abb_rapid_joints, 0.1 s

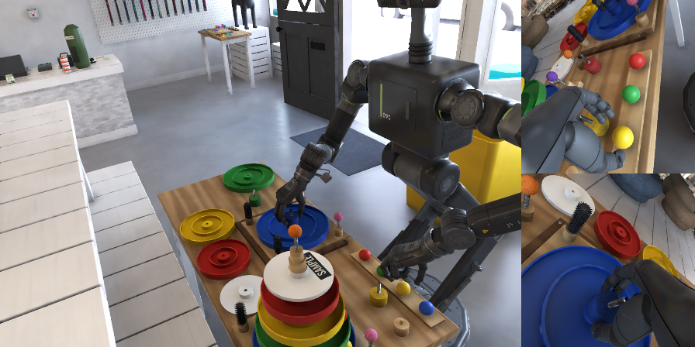R joints 15 22 -39 121 0 -89 45, 400 -110 63, 0 0 -100, 100 -1 0, 42, tips 15 18 124, 24 75 125, 5 74 126, -10 42 56, -22 41 51. L joints 20 88 -60 126 68 -22 -11, 281 288 61, 0 0 -100, -62 78 0, 47, tips 15 -16 124, 24 -77 126, 6 -78 125, -10 -40 66, -22 -39 60. Torso joints 288. Base. Camera 890 879 845, -33 -81 -48, -90 42 -10
T_ROB_R: MoveAbsJ [15.3,22.3,-39.3,120.9,0.1,-88.7,44.6], vmax, fine, tool0;
T_ROB_R: g_MoveTo 41.6;
T_ROB_R: Set_thumb [15.0,17.8,124.3];
T_ROB_R: Set_index [24.4,74.6,125.4];
T_ROB_R: Set_middle [5.1,74.2,125.6];
T_ROB_R: Set_ring [-10.4,42.3,56.2];
T_ROB_R: Set_little [-21.8,41.4,50.9];
T_ROB_L: MoveAbsJ [20.1,87.8,-59.6,126.5,68.1,-22.5,-11.4], vmax, fine, tool0;
T_ROB_L: g_MoveTo 46.9;
T_ROB_L: Set_thumb [15.1,-15.6,124.2];
T_ROB_L: Set_index [23.8,-77.4,125.8];
T_ROB_L: Set_middle [6.0,-77.7,125.1];
T_ROB_L: Set_ring [-9.6,-39.9,66.3];
T_ROB_L: Set_little [-21.6,-39.3,59.7];
Set_torso [288.0];
Set_base [0.0,0.0,0.0];

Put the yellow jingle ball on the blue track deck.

T_ROB_R: MoveAbsJ [19.8,33.7,-40.0,119.5,25.0,-72.8,22.2], vmax, fine, tool0;
T_ROB_R: g_MoveTo 49.4;
T_ROB_R: Set_thumb [14.9,14.5,124.2];
T_ROB_R: Set_index [24.6,78.0,125.4];
T_ROB_R: Set_middle [6.1,79.2,124.6];
T_ROB_R: Set_ring [-10.4,40.3,59.2];
T_ROB_R: Set_little [-20.8,39.4,53.9];
T_ROB_L: MoveAbsJ [20.1,87.8,-59.6,126.4,68.2,-22.5,-11.5], vmax, fine, tool0;
T_ROB_L: g_MoveTo 47.1;
T_ROB_L: Set_thumb [15.2,-15.7,124.2];
T_ROB_L: Set_index [23.4,-78.2,125.9];
T_ROB_L: Set_middle [5.9,-77.7,125.0];
T_ROB_L: Set_ring [-9.6,-40.0,66.0];
T_ROB_L: Set_little [-21.4,-39.3,59.8];
Set_base [-0.1,0.1,0.0];
